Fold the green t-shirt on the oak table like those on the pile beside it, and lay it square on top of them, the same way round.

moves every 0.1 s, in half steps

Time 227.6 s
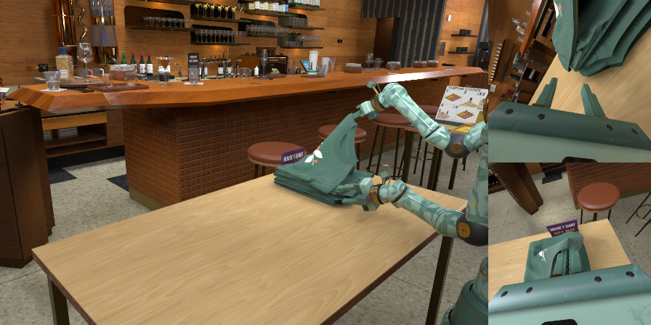C516 R611569654443557559572500570002e693576589 L590623582434529569544590504046e651603477

Le484500495
Le469500490
L502496501e471498492
L507490503504500498500e488498498
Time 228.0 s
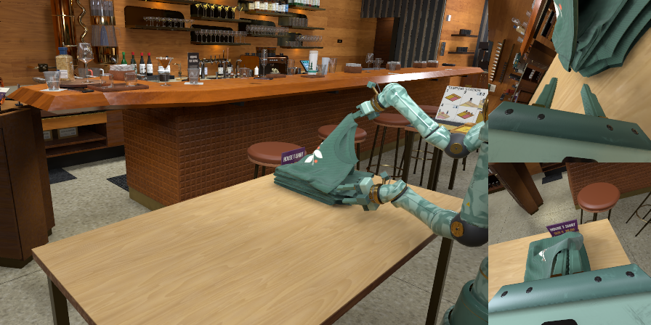C516 R611568654443557559572500570002e693577589 L590622583434529569544590504046e647602475

L512482507505498497500
L517478511507498495500
L519474515508498496500
L520474516509496495500
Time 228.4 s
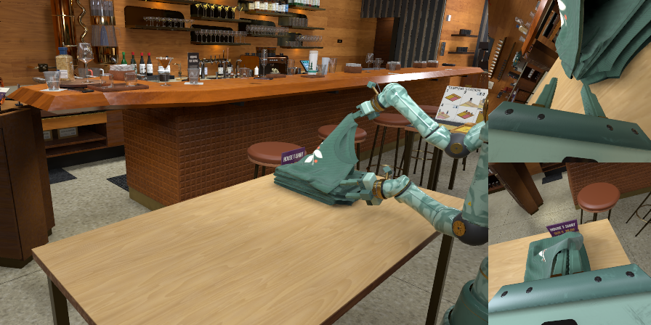C516 R611569654443557559572500570002e693576589 L594618585433528569547588510046e649602477

L520474519511496493500
L522472523512496494500
L524472527513496493500
L525476533513496493500e519498528
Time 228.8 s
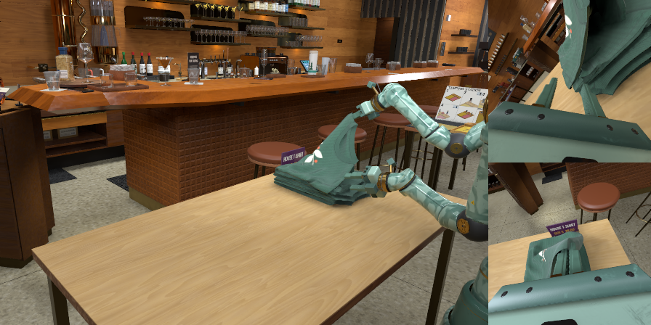C516 R611569654443557559572500569002e693576589 L599612591433525569551584519046e654602482

L521478538515496494500e503496531
L513482541515498494500e489496532
L504486539512498494500e484494533
L492494535508498496500e478494531
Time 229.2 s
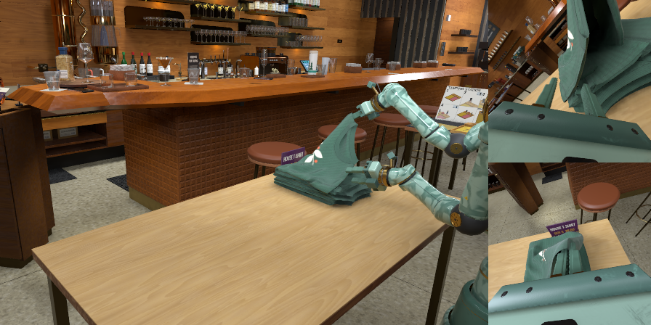C516 R611569654443557559572500570002e693577589 L601609599432521570554579528046e653601489

L482500529e471492526
L477504525
L475504524
L475506524
